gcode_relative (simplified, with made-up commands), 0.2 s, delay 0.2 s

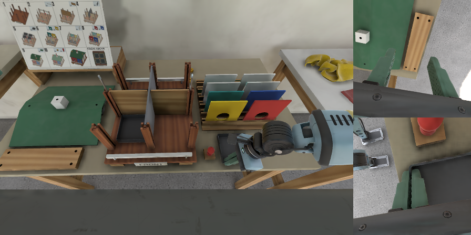R 357 -194 763, -1 36 -93, 100 2 0, 2. L 424 410 1103, -1 1 -100, -100 -2 1, 50. Base. Head 0 56. Camera 178 0 1317, 57 0 -82, 0 -100 0

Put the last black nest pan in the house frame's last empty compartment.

T1 G91 G1 X0.8 Y-0.8 Z36.9 A0.0 B0.0 C0.0 S0.1
